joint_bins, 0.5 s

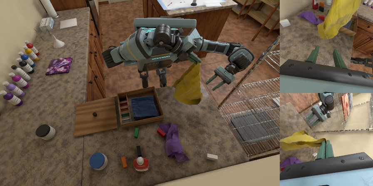R joints 155 22 -77 78 122 -64 -92, 512 44 1329, 28 77 -57, 20 53 82, 2. L joints 111 66 -59 109 121 -67 -31, 503 214 1081, 21 -77 -60, -96 -27 0, 45. Torso joints 364. Base. Camera 932 -287 1763, -57 7 -82, 19 98 -5

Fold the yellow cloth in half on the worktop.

128 128 128 128 128 128 128 0 125 138 133 132 134 133 129 105 128 128 128 128
